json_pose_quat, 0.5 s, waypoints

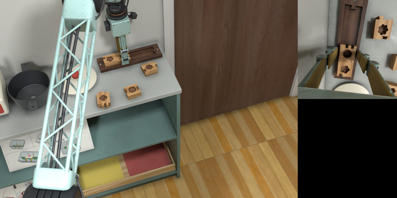R 913 -399 44, 0 0 -100, -100 1 0, 72. Camera -590 -135 1521, 62 -15 -77, -30 -95 -5
{"arm": {"position": [0.913, -0.399, 0.044], "rotation": [0.001, 0.704, -0.710, -0.001], "gripper": 0.072}}

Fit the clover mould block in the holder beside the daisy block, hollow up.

{"arm": {"position": [0.869, -0.368, 0.099], "rotation": [0.003, 0.587, -0.809, -0.002]}}
